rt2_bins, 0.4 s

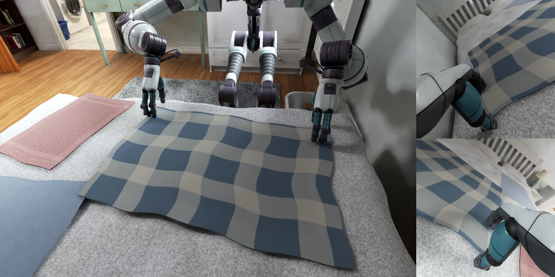R 569 -354 29, -1 0 -100, 100 -4 -1, 90, tips 21 3 153, 30 113 155, 6 113 154. L 635 276 32, 0 1 -100, -100 5 0, 90, tips 21 -3 154, 30 -113 154, 6 -113 154. Camera 1357 73 544, -75 -20 -63, -22 97 -5

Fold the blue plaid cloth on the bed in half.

0 128 128 123 128 128 128 61 128 128 128 128 128 128 128 128 128 128 128 124 128 128 128 61 128 128 128 128 128 128 128 128 128
